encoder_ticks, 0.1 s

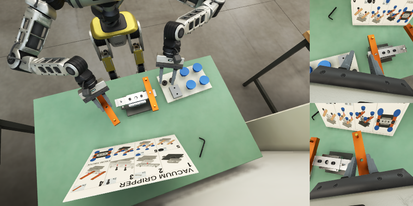R joints 56 43 -58 115 -134 80 43, 510 -140 137, 57 18 -80, 31 -95 0, 29. L joints 78 54 -73 119 -116 73 43, 490 157 186, 52 -22 -82, -39 -92 0, 43. Torso joints 414. Base. Camera 758 -6 762, -30 13 -94, 30 95 4
2688,2539,1393,3357,521,2957,2535,29,2932,2659,1213,3401,729,2878,2533,43,414,0,0,2048

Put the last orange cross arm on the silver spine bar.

2724,2418,1366,3370,434,3123,2725,19,2932,2660,1213,3402,729,2878,2533,43,414,0,0,2048
